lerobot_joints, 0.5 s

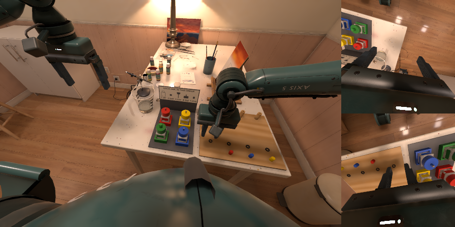R joints 103 31 -109 117 -85 74 -95, 374 -85 112, 1 0 -100, 2 100 0, 34. L joints 112 68 -90 112 106 -106 46, 390 314 271, 0 0 -100, 0 100 0, 110. Torso joints 296. Base. Camera 107 13 492, 66 11 -74, 16 -99 0
{"right_j1.pos": 103.4, "right_j2.pos": 30.6, "right_j3.pos": -108.7, "right_j4.pos": 116.9, "right_j5.pos": -85.4, "right_j6.pos": 74.4, "right_j7.pos": -95.2, "right_grip.pos": 31, "left_j1.pos": 111.7, "left_j2.pos": 67.6, "left_j3.pos": -89.6, "left_j4.pos": 111.5, "left_j5.pos": 105.7, "left_j6.pos": -105.8, "left_j7.pos": 46.2, "left_grip.pos": 100, "t1.pos": 296.1, "forward.pos": 0.0, "left.pos": 0.0, "turn_left.pos": 0.0}

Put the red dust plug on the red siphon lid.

{"right_j1.pos": 100.8, "right_j2.pos": 47.1, "right_j3.pos": -117.4, "right_j4.pos": 123.2, "right_j5.pos": -95.1, "right_j6.pos": 69.9, "right_j7.pos": -103.8, "right_grip.pos": 31, "left_j1.pos": 111.7, "left_j2.pos": 67.6, "left_j3.pos": -89.6, "left_j4.pos": 111.5, "left_j5.pos": 105.7, "left_j6.pos": -105.8, "left_j7.pos": 46.2, "left_grip.pos": 100, "t1.pos": 295.5, "forward.pos": 0.0, "left.pos": -0.1, "turn_left.pos": 0.0}
